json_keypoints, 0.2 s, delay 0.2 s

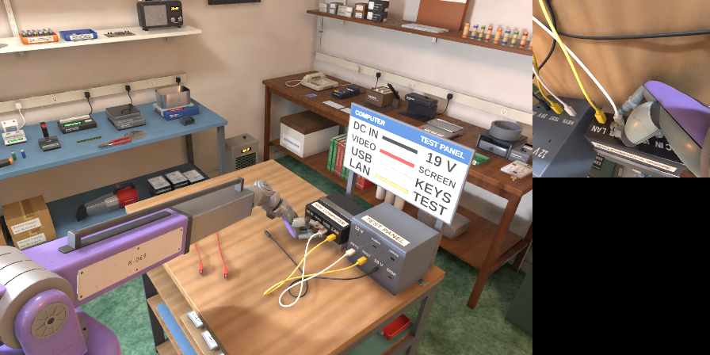R 825 -195 54, 34 -94 3, 3 -1 -100, 0, tips 17 34 122, 16 64 123, 7 33 72, -8 29 66, -17 31 58. Base. Camera -114 -554 825, 74 45 -50, 53 -85 2
{"arm": {"points": [783.7, -82.1, 50.5, 824.7, -194.6, 63.5, 825.4, -194.9, 43.5], "thumb": [16.8, 34.5, 121.6], "index": [16.3, 64.5, 122.6], "middle": [6.7, 32.7, 72.4], "ring": [-7.7, 29.0, 65.9], "little": [-17.5, 30.5, 58.1]}, "base": [0.0, 0.0, 0.000]}

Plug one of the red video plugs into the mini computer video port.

{"arm": {"points": [782.5, -79.4, 50.4, 823.5, -191.8, 67.3, 824.4, -192.2, 39.6], "thumb": [15.1, 28.9, 121.8], "index": [15.3, 66.9, 122.6], "middle": [6.7, 35.9, 83.7], "ring": [-8.4, 29.9, 75.9], "little": [-17.6, 31.9, 68.7]}, "base": [-0.1, 0.1, 0.000]}
